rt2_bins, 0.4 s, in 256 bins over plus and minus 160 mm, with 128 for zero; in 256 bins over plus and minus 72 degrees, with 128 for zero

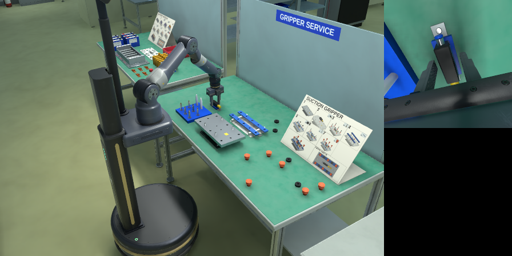R 589 169 30, 0 0 -100, 100 1 0, 44. Base. Camera -440 -1590 1140, 36 76 -54, 89 -46 -5

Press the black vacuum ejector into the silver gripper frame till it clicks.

0 128 128 128 128 128 128 255 128 128 128
